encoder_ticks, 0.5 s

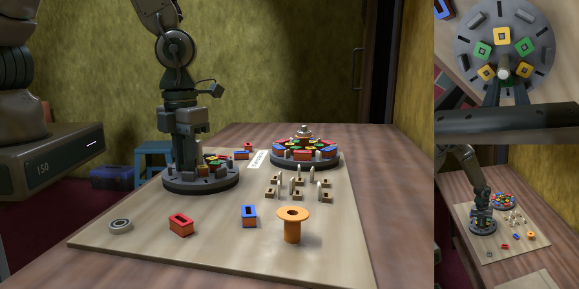R joints 13 30 9 127 -11 24 -42, 451 -34 850, 0 0 -100, 74 -68 0, 20. Torso joints 517. Camera 579 -613 1042, -10 96 -25, 99 9 -5
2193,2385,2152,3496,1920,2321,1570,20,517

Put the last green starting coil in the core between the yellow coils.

2193,2385,2152,3496,1920,2321,1570,35,517
